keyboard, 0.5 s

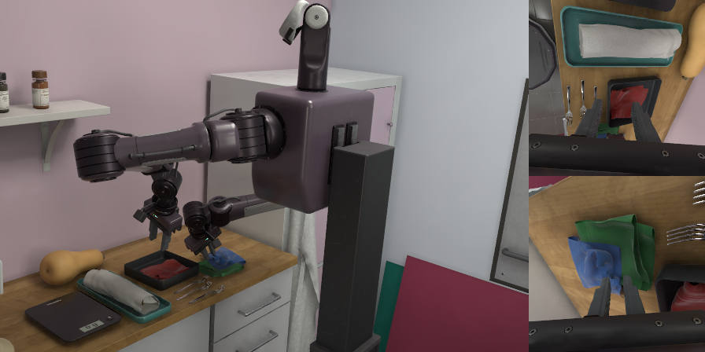R -134 769 1738, 19 82 54, -66 51 -55, 17. L -258 634 1501, -16 92 35, -74 -35 58, 40. Base. Camera 1708, 2 27 96, 100 -6 0

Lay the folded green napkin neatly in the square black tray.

R> d3 r36 s8 k3 q4 j2 z8
